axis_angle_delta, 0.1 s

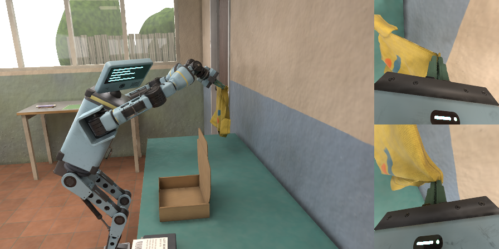R 784 -62 442, 82 8 -57, 58 -5 81, 2. L 784 137 442, 82 0 -57, 57 0 82, 3. Base. Camera 400 -1762 693, 9 96 -27, 99 -10 -3

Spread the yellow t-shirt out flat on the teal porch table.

right position: 0.0 0.0 0.0; rotation: -0.47 -0.86 0.21 0.1; gripper: 0.0
left position: 0.0 0.0 0.0; rotation: -0.70 -0.44 0.56 0.1; gripper: 0.0
base: 0.0 0.0 0.0
